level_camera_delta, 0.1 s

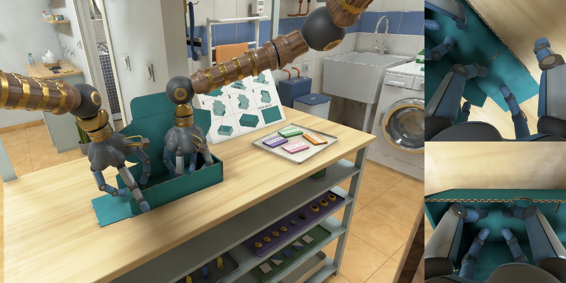R -98 496 766, 0 100 0, -97 0 23, 50, tips 0 -35 179, 35 0 178, 1 35 178, -35 0 179. L -256 465 667, 21 97 13, 53 0 -85, 195, tips 0 117 177, 35 0 179, 0 -112 177, -29 0 179. Base. Camera 1377, -2 44 90, 100 4 0

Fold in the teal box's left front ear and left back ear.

R500506499500500500501t500499500i500500501m500501501r499500500 L500500500500500500500t500491502i500500500m500499500r500500500 B500500500
